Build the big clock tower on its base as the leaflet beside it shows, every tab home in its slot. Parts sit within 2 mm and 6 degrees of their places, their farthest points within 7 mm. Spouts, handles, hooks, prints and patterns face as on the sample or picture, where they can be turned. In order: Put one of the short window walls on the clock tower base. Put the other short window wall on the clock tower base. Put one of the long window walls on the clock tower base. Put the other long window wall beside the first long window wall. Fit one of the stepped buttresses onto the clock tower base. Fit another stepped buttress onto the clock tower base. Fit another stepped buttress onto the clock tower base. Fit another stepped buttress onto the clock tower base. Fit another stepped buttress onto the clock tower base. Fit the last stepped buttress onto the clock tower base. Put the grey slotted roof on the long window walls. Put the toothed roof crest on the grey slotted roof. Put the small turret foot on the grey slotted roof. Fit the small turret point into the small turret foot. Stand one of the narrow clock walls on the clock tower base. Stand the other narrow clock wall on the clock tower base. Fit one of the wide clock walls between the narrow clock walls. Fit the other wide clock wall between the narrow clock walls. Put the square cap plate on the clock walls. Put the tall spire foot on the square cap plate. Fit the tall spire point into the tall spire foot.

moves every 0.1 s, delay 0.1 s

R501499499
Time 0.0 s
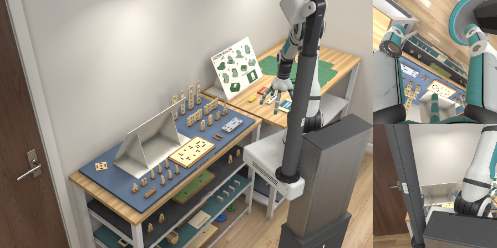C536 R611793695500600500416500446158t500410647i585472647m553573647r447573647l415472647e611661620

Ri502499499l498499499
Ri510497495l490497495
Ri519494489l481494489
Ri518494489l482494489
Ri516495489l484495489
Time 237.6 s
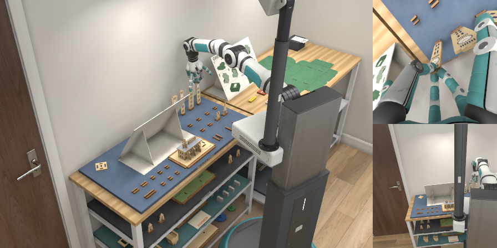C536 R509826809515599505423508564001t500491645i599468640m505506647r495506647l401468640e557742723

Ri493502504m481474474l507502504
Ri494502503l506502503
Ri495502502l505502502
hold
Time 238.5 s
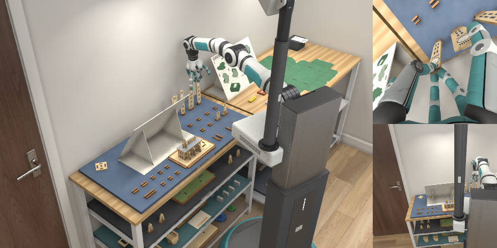C536 R510822808515599506423508563001t500491645i589471645m505506647r495507647l411471645e558739722

R509479471499487502500r518477477
R511485465498485502500
R512489461498484501500
R513491457498483501500
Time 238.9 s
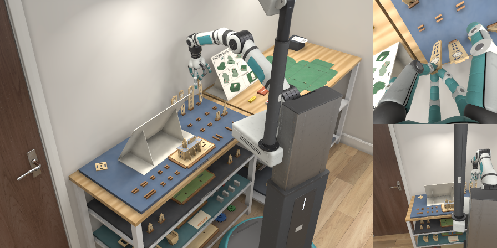C536 R513814796511599506412507547001t500491645i589471645m505506647r495507647l411471645e562717714

R513492454498483502500
R513493453498483502500
R512494453498482502500m480474473
R511495453498482501500
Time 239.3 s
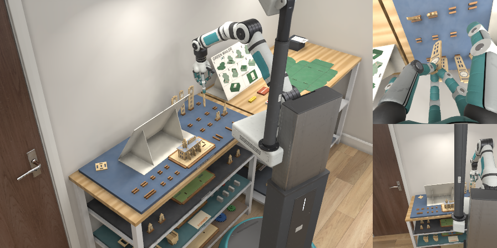C536 R518811777507600507403505522001t500491645i589471645m505506647r495507647l411471645e568699701

R509496453499482501500
R508497453499482502500
R507497453499482502500
R505498453500482501500
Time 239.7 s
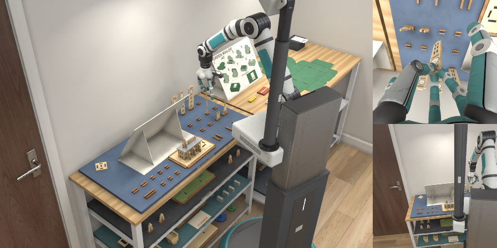C536 R521809756502600507400503494001t500491645i589471645m505506647r495507647l411471645e574687689

R502498452500482501500
R500498452500483502500t499530474r518477478
R498499453500483502500
R495500454500482501500
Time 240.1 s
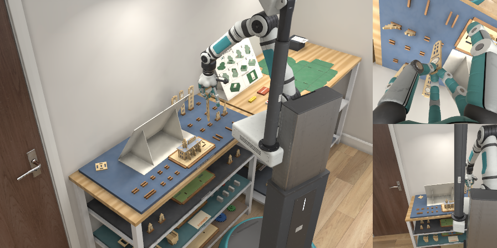C536 R522809735498600508406501467001t500491645i589471645m505506647r495507647l411471645e580680676

R491502454500482501500
R489504455500482502500
R488508457501482502500t499530475m480473472
R487513459501483502500
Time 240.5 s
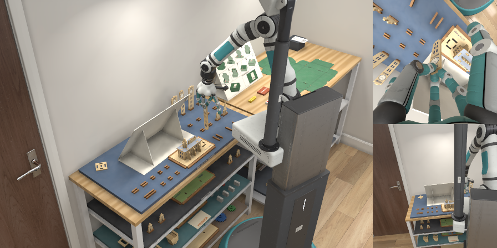C536 R518810714494599508419500442001t500492645i589471645m505507647r494507647l411471645e583677668

R489518468501485502500
R494520482501489501500
R498515493500493501500
R500507498
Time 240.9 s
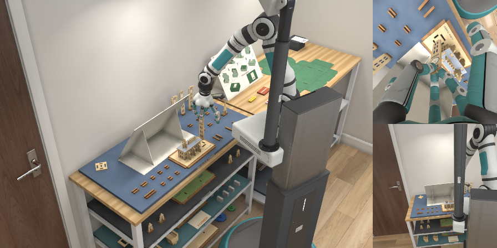C536 R513818700490599509434500425001t500492645i589471645m505507647r494507647l411471645e579678665

hold
hold
hold
Rt499530475r518478479
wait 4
R501499501t499530475m479472471
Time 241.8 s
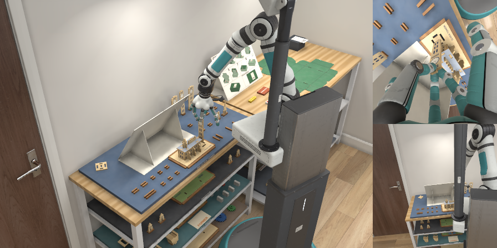C536 R513820700489599508436499423001t500492645i589471645m505507647r494507647l411471645e577679666

hold
hold
hold
R497504494498500501500t499530475
R494509490496500503500t499530475
